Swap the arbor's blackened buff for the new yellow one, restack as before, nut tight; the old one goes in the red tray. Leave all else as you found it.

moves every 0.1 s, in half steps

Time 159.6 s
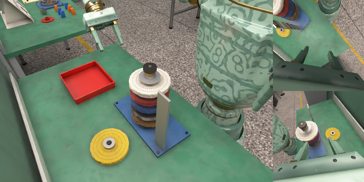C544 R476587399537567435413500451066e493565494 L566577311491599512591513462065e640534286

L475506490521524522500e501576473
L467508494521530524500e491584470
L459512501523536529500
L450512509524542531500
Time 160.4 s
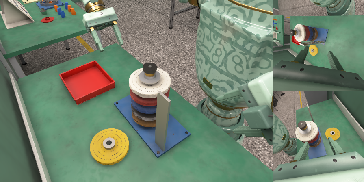C544 R476587398537567435413500451066e493565494 L543582317474579556535561429065e620572274

L418496578503568535500e369538502
L420494592497572536500e361516513
L427492603490572535500e361494525
L438490609484572533500e361474538
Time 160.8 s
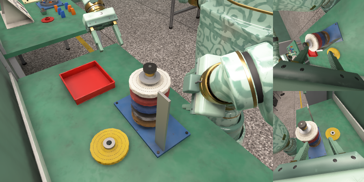C544 R476587398537567435413500451066e493565494 L525581337488575565476561424065e589576277

L448490612480572532500e372454547
L456494611475570529500e382438557
L467498601471566528500e395430565
L475502587467562525500e416424569
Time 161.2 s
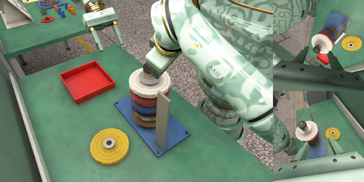C544 R476587399537567435413500451066e493565494 L516580358502585553432540439065e562563290

L480506574464556523500e430422573
L485508562464550520500e447424570
L486508550466544517500e459432569
L486508537469538514500e469440565
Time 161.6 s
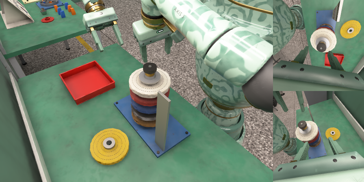C544 R476587399537567435413500451066e493565494 L511581375505597523405512470065e549546306

L490506525471532511500e478448557
L492504517477524510500e487460546
L491504511481518508500e492470537
L495502506486512505500e497478523
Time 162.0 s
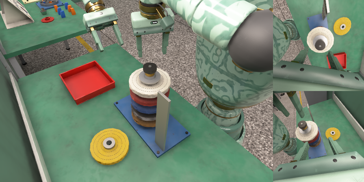C544 R476587399537567435413500451066e493565494 L508583380501600503401501489065e545537317

hold
L502498501499500502500
hold
L500500500
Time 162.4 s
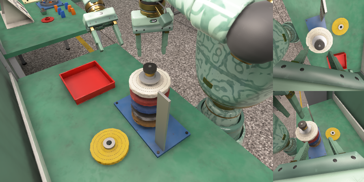C544 R476587399537567435413500451066e493565494 L508583380500600500400500491065e545535319

hold
L500506500500498500500
L500520500500490500500e492522497
Re500502500 L498540499500482500500e489540491
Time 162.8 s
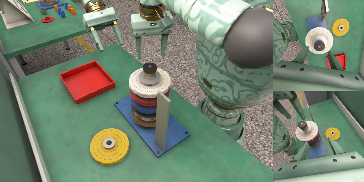C544 R476587399537567435413500451066e493566494 L508587380500600500401500485065e544538318

L496558499502476501500
L497560500502478501500
L500550500501488498500
L500534500500496500460
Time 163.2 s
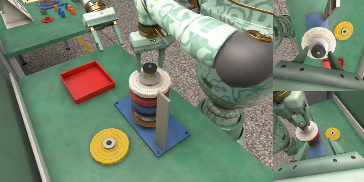C544 R476587399537567435413500451066e493565494 L507598380500600501404501473065e542546317

L502516501500500500460
L503502500500500500460
L501500498500500500490
L501500498500482500490
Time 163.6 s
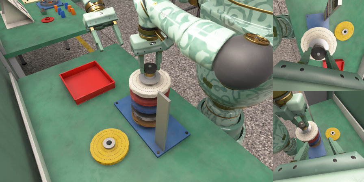C544 R476587399537567435413500451066e493565494 L507599380500600500404500473045e542548317

L501500498500436500490
L501500498500396500500
L501500498498382499500
L501500498498382499500e513444515
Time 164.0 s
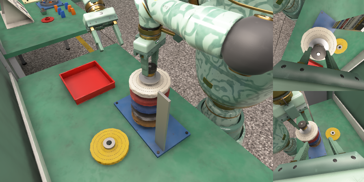C544 R476587399537567435413500451066e493565494 L507599380499600501450501413045e544540317

L501500498498382499500
L501500498497384498500
L501500498497384498500e515444530
L501502498498384499500
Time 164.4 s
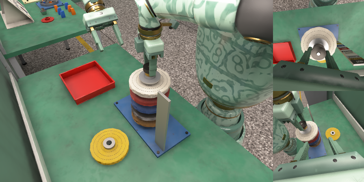C544 R476587399537567435413500451066e493565494 L507599380500600501537501407045e547528322

L501502498496382499500
L501502498496384499500
L501500498497384498500e507478521
L501500498497384498500e503492510
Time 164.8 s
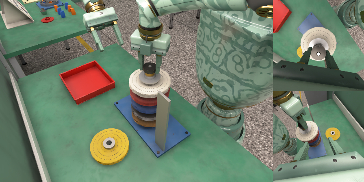C544 R476587399537567435413500451066e493565494 L507599380499600501596501472045e550520327

L501500498497384498500e499498507
L501500498497384498500e498502503
L501500498498382499500e496506499
L501500498500384497500e496504502
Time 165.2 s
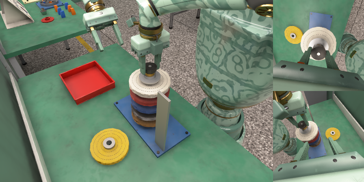C544 R476587399537567435413500451066e493565494 L507599380499600500582501557045e550520327

L501500498500382497500e498502503
L500500500500384497500e497504500
L500500500498382499500e497506498
L500500500500382500500e498502499
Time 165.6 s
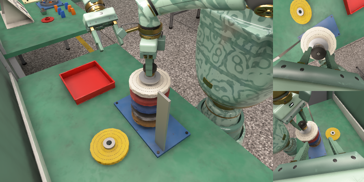C544 R476587399537567435413500451066e493566494 L507599380500600500507500600045e550520328

L501500498500382500500e500500500
L501500498498382499500e498502499
L501500498498382499500e500502497
L501502498498384499500e502494507
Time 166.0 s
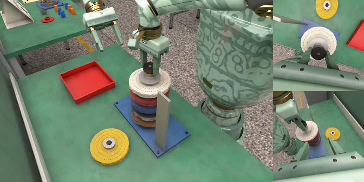C544 R476587399537567435413500451066e493565494 L507599380500600501426500567045e550520327

L501502498498384499500e507484513
L500502497498402499500
L500502497498446499500
hold
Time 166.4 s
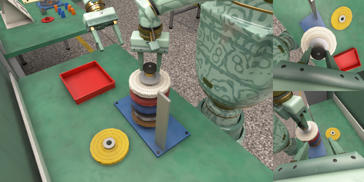C544 R476587399537567435413500451066e493565494 L507599380500600502401499517045e552516330

hold
hold
L501502498498550499516
L503502500498600499500
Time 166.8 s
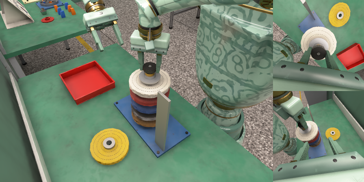C544 R476587399537567435413500451066e493566494 L507599380500600501409499541045e551518329

L503502500498618499500
L503500500500620500500
L502500501500620500500
L502500501500620500500
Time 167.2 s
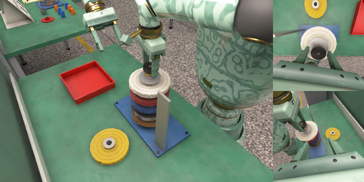C544 R476587399537567435413500451066e493565494 L507599380500600500464500593061e547528322

L500500500500620500500
L500500500501618498500
L502500501500616500500
L502498501502616501500
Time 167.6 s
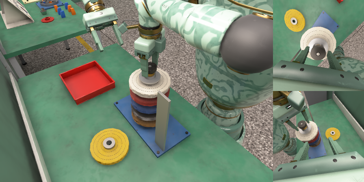C544 R476587399537567435413500451066e493565494 L507599380500600500561500579061e544540318

L500498500502616501500
L500500500500618500500
L502500501500616500500e488554499
L502500501500616500500
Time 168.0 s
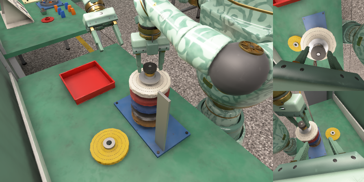C544 R476587399537567435413500451066e493566494 L507599380500600500600500502061e541551317

L502500501500616500500
L502500501502618501500e492552507
L502500501502616501500
L500500500499616502500
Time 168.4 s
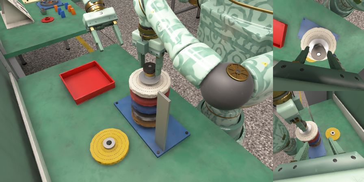C544 R476587399537567435413500451066e493565494 L507599380500600500564500423061e540562318

L500498500499618502500
L502498501502616501500e499514502
L503500500502616501500e500502500
L501500498500618500500e500500500
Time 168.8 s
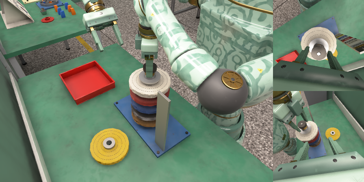C544 R476587399537567435413500451066e493565494 L507599380500600500479500402061e539566319

L502500501500616500500e500498500
L502500501500600500460e501494496
L503498500500518500460
L501498498500428500460
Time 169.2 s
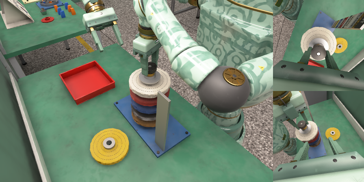C544 R476587399537567435413500451066e493566494 L507599380500600500438500422045e539565318

L503498502500388500490
L503498502500380500490
L503498502500380500490
L503498502500380500500
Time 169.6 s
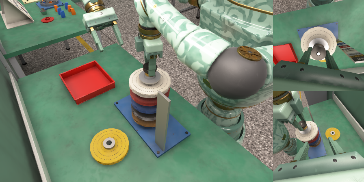C544 R476587398537567435413500451066e493566494 L507599380499600500530500405045e541553317

L503498502498382499500
L503498502500380497500
L503498502500378497500
L503498502498380499500
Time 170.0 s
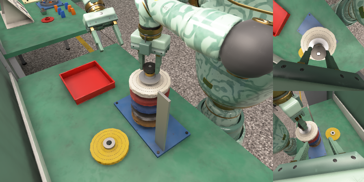C544 R476587398537567435413500451066e493566494 L507599380499600500593501464045e544541317

L503498502498382499500
L503500502498382499500
L503500502500382497500
L503500502500382497500
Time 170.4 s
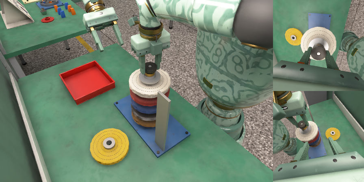C544 R476587399537567435413500451066e493566494 L507599380499600500586501551045e547530321

L503500502500382497500
L502500501498382496500
L502500501498384496500e511464531
L502500501498382499500e506482515
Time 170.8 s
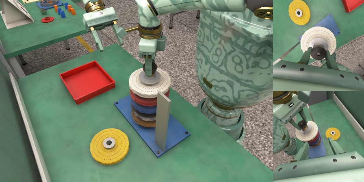C544 R476587399537567435413500451066e493566494 L507599380500600500513500599045e550520327

L502500501498384499500e500498503
L500500500498384499500e502496504
L500500500498384499500e500498503
L500500500498384499500e499500502
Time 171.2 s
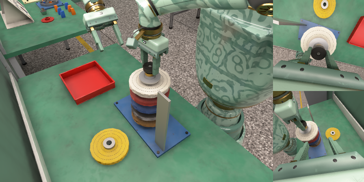C544 R476587399537567435413500451066e493566494 L507599380500600501431499572045e551519327

L501500498497384498500e506484515
L501500498497392498500
L501500498497432498500
L501500498497476498500
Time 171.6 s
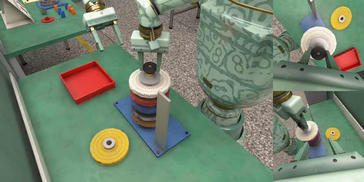C544 R476587399537567435413500451066e493565494 L507599380499600501402499518045e553515331

hold
hold
L503500500498552499516
L503500500500602497500
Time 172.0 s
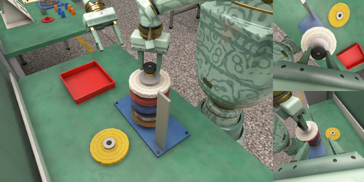C544 R476587399537567435413500451066e493565494 L507599380500600501409499542060e552516330

L503500500500616497500
L502500501500616500500
L500498503502618501500
L500498500500616500500
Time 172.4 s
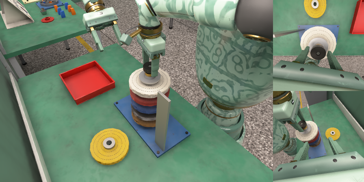C544 R476587399537567435413500451066e493565494 L507599380500600500476500597061e547528322

L501500498500618500500
L502500501500616500500
L502500501500616500500
L502500501502616501500
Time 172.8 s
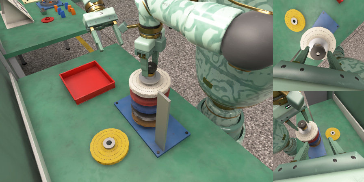C544 R476587399537567435413500451066e493565494 L507599380500600499561500579061e544539319

L502500501503616500500
L500498500500616500500
L500498500500616500500
L502500501500616500500e489552501
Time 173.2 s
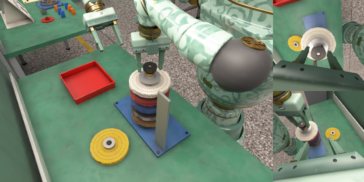C544 R476587399537567435413500451066e493565494 L507599380500600500600500502061e542549317

L502500501500618500500
L502500501502618501500
L502500501502616501500e492552507
L502500501500616503500
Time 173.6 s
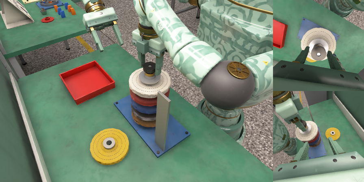C544 R476587399537567435413500451066e493566494 L507599380500600500571500430061e540561318

L500500500499616502500
L500498500500616500500e498516506
L502498501500616500500e500504500
L503500500500616500500e501500498
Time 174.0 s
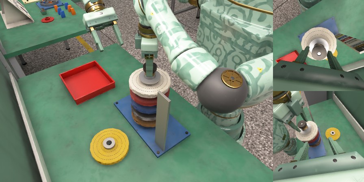C544 R476587399537567435413500451066e493566494 L507599380500600500479500402061e539566319

L503500500500616500500e501498498
L500498500502600501460e501496498
L500500500500516500460
L501500498500428500460
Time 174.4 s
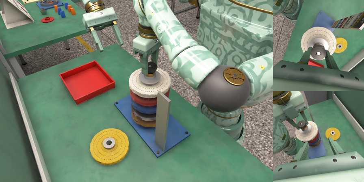C544 R476587398537567435413500451066e493565494 L507599380499600500445500416045e539564319

L504500501500390500490
L504500501500382500490
L505500504500380497490
L505500504500380497500
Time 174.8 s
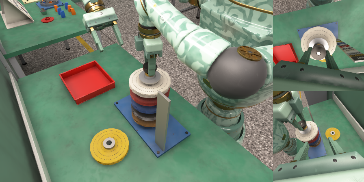C544 R476587398537567435413500451066e493565494 L506599380499600500530500405045e541553317

L505500504500380497500
L505500504498382499500
L505500504498380499500
L505500504500380497500
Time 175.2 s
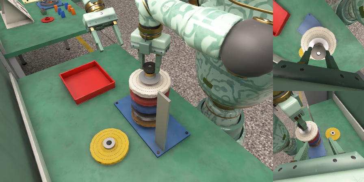C544 R476587398537567435413500451066e493565494 L507599379499600500593501464045e544541317

L505502504500380497500
L503502505500382497500
L503502505500380497500
L502502504500380497500
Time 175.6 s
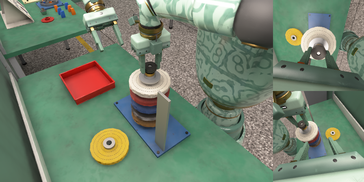C544 R476587398537567435413500451066e493565494 L507598380499600500587501550045e547530321

L502502504500380497500
L502502504500380497500
L500502503500378497500e514462531
L500502503500380497500e505484517
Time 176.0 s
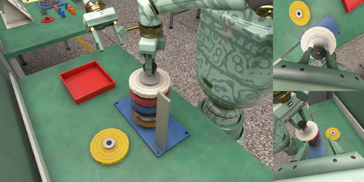C544 R476587399537567435413500451066e493566494 L507598380500600500514500599045e550520327

L500502503498382499500e500498503
L500502503500380500500e500498503
L502502501498380499500e500498503
L500502500498380499500e500500500
